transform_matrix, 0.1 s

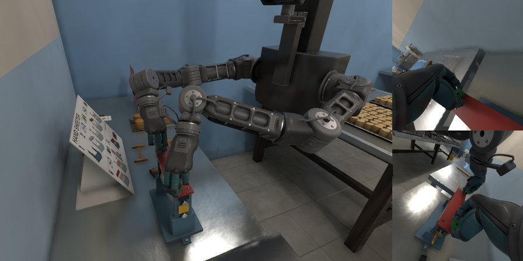R 679 -39 200, 2 1 -100, 26 97 1, 19, tips 15 29 124, 24 63 126, 6 64 125, -10 43 56. L 726 139 194, -1 1 -100, -76 -65 0, 20, tips 15 -29 125, 23 -64 125, 7 -64 126, -10 -43 55. Base. Camera 949 498 588, -54 -69 -48, -80 61 3
right matrix: -0.966 0.258 0.015 0.679 0.258 0.966 0.011 -0.039 -0.012 0.014 -1.000 0.200; gripper: 0.019; thumb: 0.015 0.029 0.124; index: 0.024 0.063 0.126; middle: 0.006 0.064 0.125; ring: -0.010 0.043 0.056
left matrix: 0.653 -0.757 -0.005 0.726 -0.757 -0.653 0.011 0.139 -0.012 -0.003 -1.000 0.194; gripper: 0.020; thumb: 0.015 -0.029 0.125; index: 0.023 -0.064 0.125; middle: 0.007 -0.064 0.126; ring: -0.010 -0.043 0.055
base: 0.000 0.000 0.000

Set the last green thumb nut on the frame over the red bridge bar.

right matrix: -0.966 0.257 0.015 0.678 0.257 0.966 0.011 -0.040 -0.012 0.015 -1.000 0.196; gripper: 0.004; thumb: 0.017 0.046 0.119; index: 0.022 0.051 0.122; middle: 0.006 0.056 0.122; ring: -0.010 0.042 0.056
left matrix: 0.652 -0.758 -0.006 0.726 -0.758 -0.652 0.010 0.138 -0.011 -0.002 -1.000 0.194; gripper: 0.005; thumb: 0.016 -0.043 0.121; index: 0.022 -0.056 0.123; middle: 0.007 -0.057 0.123; ring: -0.010 -0.042 0.056
